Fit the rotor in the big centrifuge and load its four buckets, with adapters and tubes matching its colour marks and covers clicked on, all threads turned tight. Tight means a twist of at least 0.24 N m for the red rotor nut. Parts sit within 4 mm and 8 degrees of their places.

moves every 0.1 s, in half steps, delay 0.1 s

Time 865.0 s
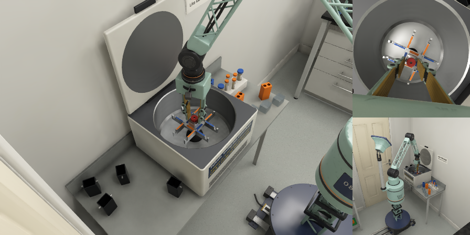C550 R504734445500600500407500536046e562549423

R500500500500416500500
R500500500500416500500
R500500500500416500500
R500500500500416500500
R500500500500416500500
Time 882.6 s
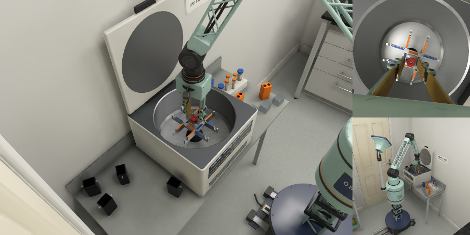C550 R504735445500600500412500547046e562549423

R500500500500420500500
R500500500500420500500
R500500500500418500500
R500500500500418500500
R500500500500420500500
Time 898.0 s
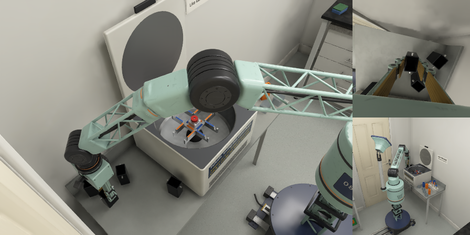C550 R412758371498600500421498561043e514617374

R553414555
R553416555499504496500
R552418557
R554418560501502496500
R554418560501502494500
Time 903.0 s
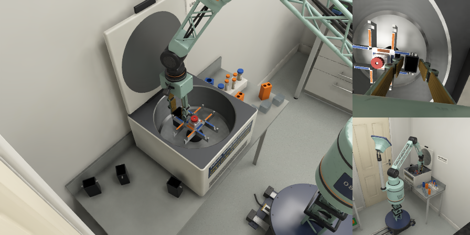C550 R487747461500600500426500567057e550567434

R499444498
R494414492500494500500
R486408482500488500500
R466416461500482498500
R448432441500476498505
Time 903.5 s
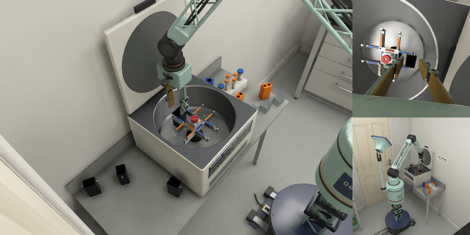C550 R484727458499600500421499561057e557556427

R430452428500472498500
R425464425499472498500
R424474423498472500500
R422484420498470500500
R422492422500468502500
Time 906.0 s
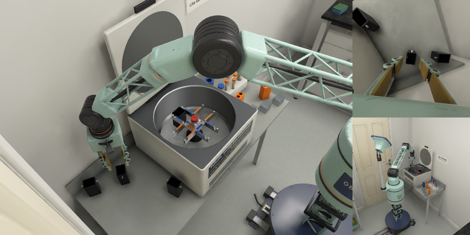C550 R419756401500600500403500474062e518607393

R500552500
R500552500
R500548500
R500546500
R500540500
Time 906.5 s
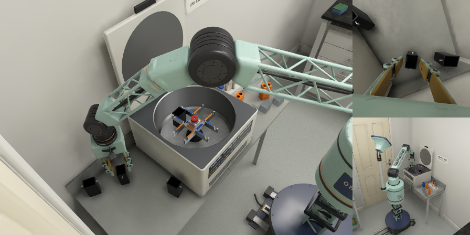C550 R419767401500600500403500475062e515614393

R500528500
R500514500
hold
hold
R500498500500502500460
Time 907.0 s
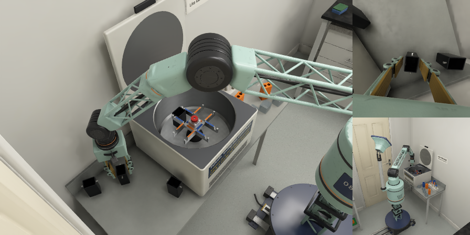C550 R419773401500600500403500475062e514618393

R500500500500502500460
R500500500500500500460
R500500500500500500460
R500500500500500500460
R500500500500500500490
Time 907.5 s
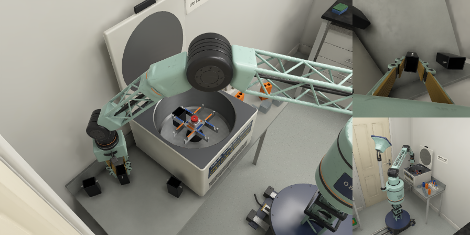C550 R419773401500600500403500475043e514618393

R500500500500500500490
R500500500500500500490
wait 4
R504478501500496500500
R508452502500492500500
R522422503500484500500
R536408506500474500500
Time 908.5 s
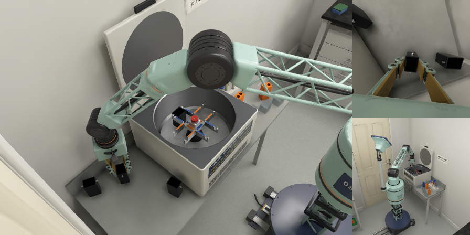C550 R420768401500600500404500473043e515614393

R547398509500468498500
R551394512501464496500
R553396512499462496500
R556398513499462494500
R558398516499462496500
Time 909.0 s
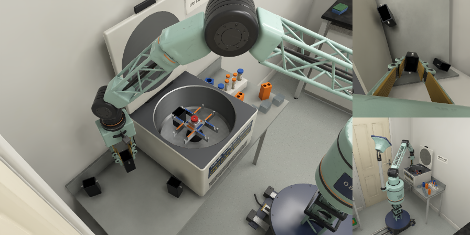C550 R431744403498600500416498446043e527587394

R558400518501466496500
R559402520501474496500
R560402522501484494500
R565408528499492494500
R570414535
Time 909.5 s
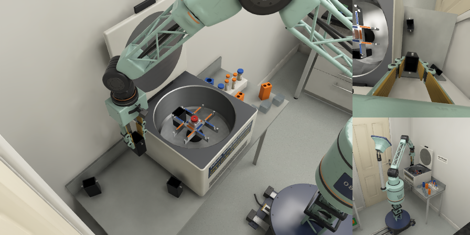C550 R447718408498600500432499426043e543563396

R575430548
R581446558
R585472569
R585494575
R582516579
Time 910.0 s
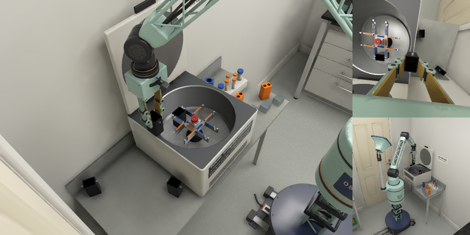C550 R467702420498600499433498426043e560546403

R584524579
R585526575
R588526572
R588528570
R591528568
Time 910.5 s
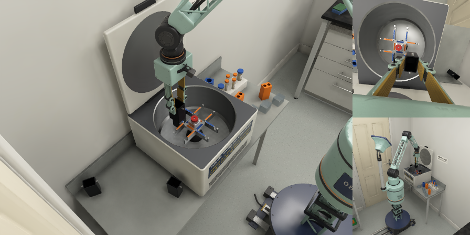C550 R489707440499600499433498426043e570540414

R591526567
R589528566
R584532561
R577534555
R559536538
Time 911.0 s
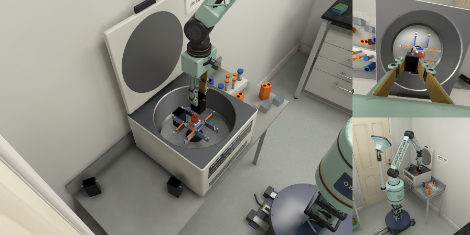C550 R514716458499600499433498426043e579538428

R535534525
R514522511
hold
hold
hold
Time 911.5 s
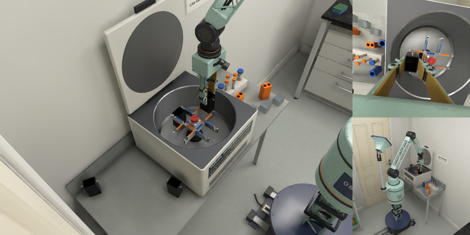C550 R520722463500600499433500426043e578539432

R500504500
R500510500
R500518500
R500522500
R500530500
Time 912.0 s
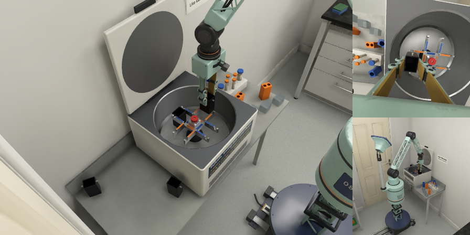C550 R520724463500600500433500426043e577541432

R500540500
R500552500
R500560500
R500564500
R500562500
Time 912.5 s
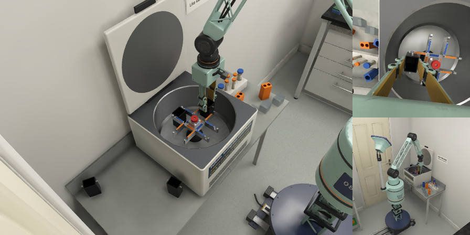C550 R520737463500600500433500426043e568550437

R500550500
R500534500
R500516500
hold
hold
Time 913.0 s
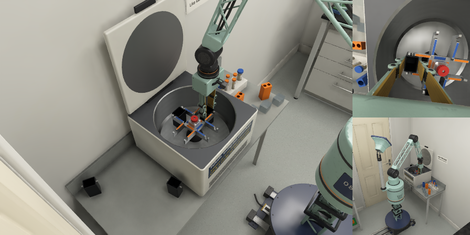C550 R520746463500600500433500426043e564555439

R500504500500500500514
hold
hold
hold
hold
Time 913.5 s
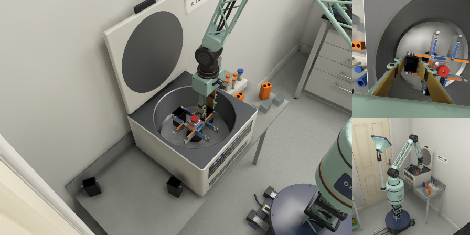C550 R520747463500600500433500426057e564555439

hold
hold
hold
R500472500
R499442498
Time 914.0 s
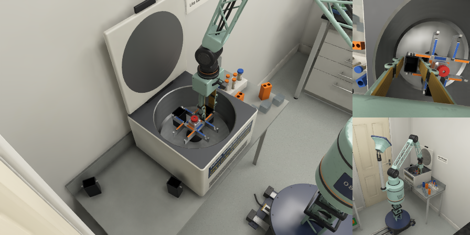C550 R520747463500600500433500426057e564555439

R482418490
R462416479500500500500
R436424467
R422436455
R408450448500494500500
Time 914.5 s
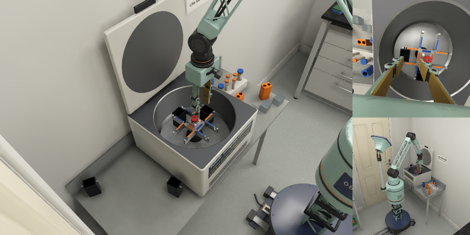C550 R509725457500600500433500426057e570544428

R404462445500488500505
R403470442501482502500
R401478442501476504500
R401486440501470506500
R401492440501468506500
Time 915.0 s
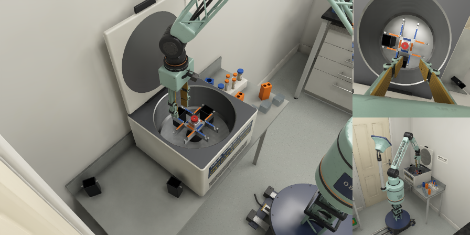C550 R486718444500600502445501417062e564546418

R401498440500468508500
R400502438500466508500
R399506439500466508500
R400510438500466508500
R401516440500466510500
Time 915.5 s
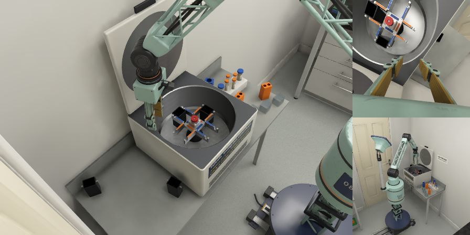C550 R461718428496600502472501404062e553554408

R403518440500464510500
R401522440500464510500
R401528442500466510500
R403532442498466510500
R402536444498466510500
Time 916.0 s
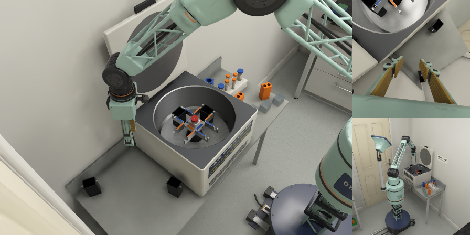C550 R436723413491600501503501400062e540568400

R404540447498468510500
R406546447498470510500
R405552449498472510500
R407556451498476510500
R408560454498484508500
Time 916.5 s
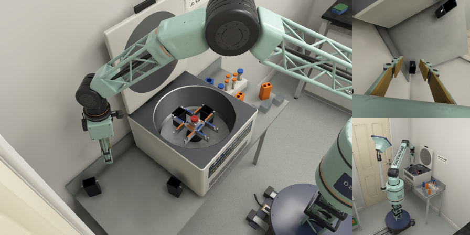C550 R411734399488599496530500405062e526589394

R412564457
R419570459
R430570465
R448562478
R466550486
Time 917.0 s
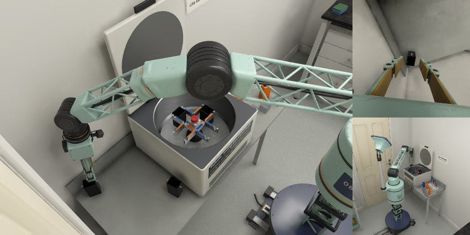C550 R392750389488599495534500406062e513621388

R483528494
hold
hold
hold
R496520499
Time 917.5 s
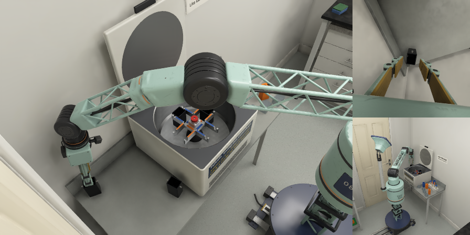C550 R388754387486599495534500406062e511629387

R494542499
R493556496500498500500
R493552496
R494548499
R492546498
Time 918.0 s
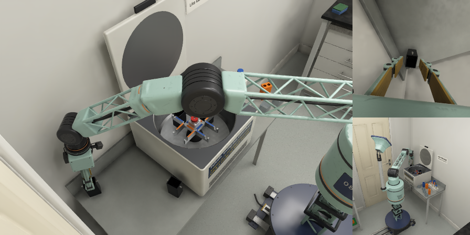C550 R387766387486599495535500406062e509640387

R494540499
R495528497
R498516500500500502500
hold
hold
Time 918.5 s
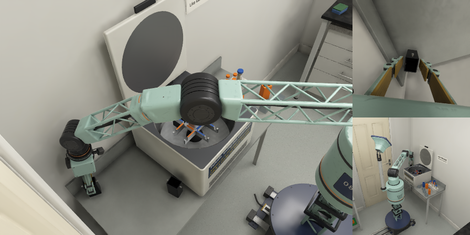C550 R386773386486599495535500406062e508646387

R500500500500500500460
R500502500500500500460
R500500500500500500460
R500498500500500500460
R500500500500500500490
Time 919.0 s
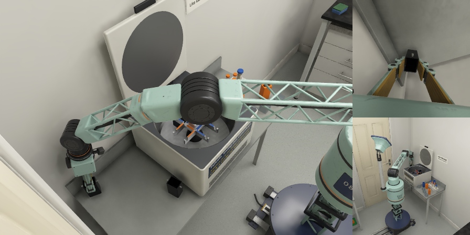C550 R386773386485599495535500406043e508645387

R500500500500500500490
R500498500500500500490
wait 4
R504478501
R512456503500498500500
R532432505500496500500
R553428510500494498500
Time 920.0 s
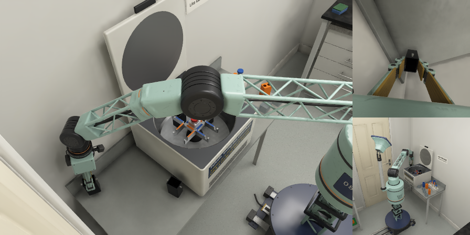C550 R387767387485599495536501407043e509640387

R569422512500492498500
R577418514499490496500
R579418514499490494500
R580420517499490494500
R582420519499490494500
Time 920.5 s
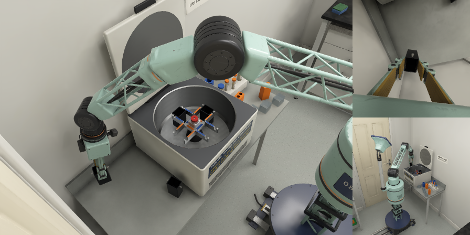C550 R408745390483598493544502410043e521598390

R584422520499490494500
R584424520500490492500
R584424518499490494500
R586426520499490494500
R587428522499488494500
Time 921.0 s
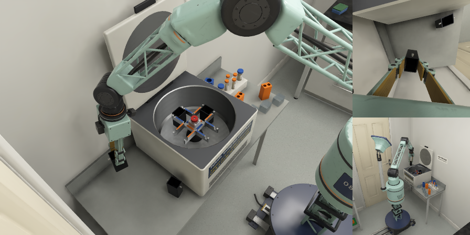C550 R427727395484598492550501414043e534576393

R589432525499488494500
R590436527499490494500
R594442530501490494500
R595448532501488494500
R599458533499488494500
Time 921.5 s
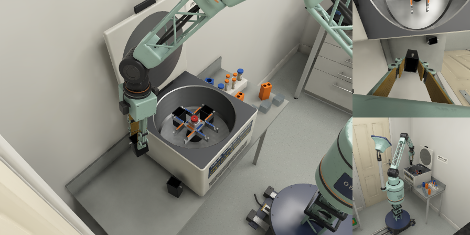C550 R454710403485598491559502420043e555549397

R600466538499490494500
R603480543499490496500
R605490543499488494500
R605502543499490494500
R605510543501490494500
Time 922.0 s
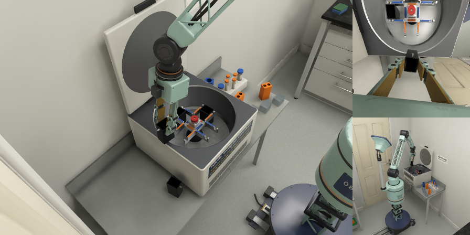C550 R481705413486598489567501426043e572536404

R603518543501490496500
R603524543501490496500
R601528542501492496500
R599534542501492494500
R594540538501492494500
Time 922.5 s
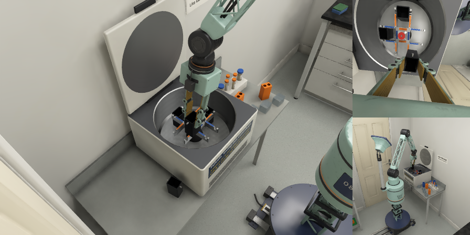C550 R508711424487598489572502431043e582531412

R584544534
R562544525501498496500
R539540517
R517526508
R505512503
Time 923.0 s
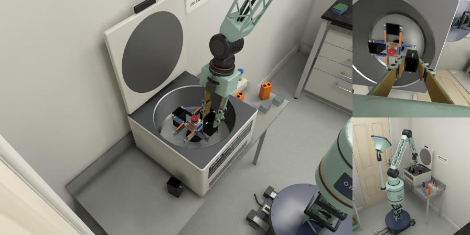C550 R522721430489599488574501433043e581533418

hold
hold
R500504500
R500510500
R500518500
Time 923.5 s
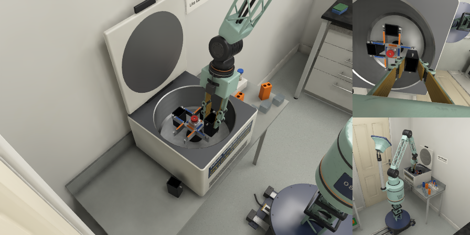C550 R522722430489599489574500433043e581533418

R500522500
R500530500
R500538500
R500552500
R500560500
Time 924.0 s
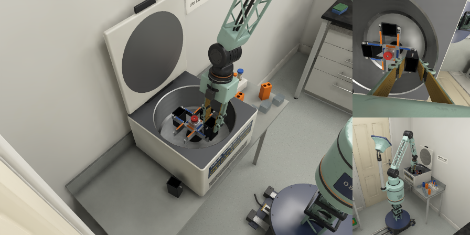C550 R522730430489599489574500433043e576537421

R500566502
R500562500
R500548500
R500534500
R502516500
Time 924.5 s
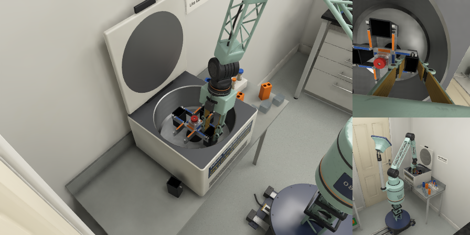C550 R522746430489599489574500433043e564549425

hold
hold
R498504500498500500514
hold
R500504500500500500500
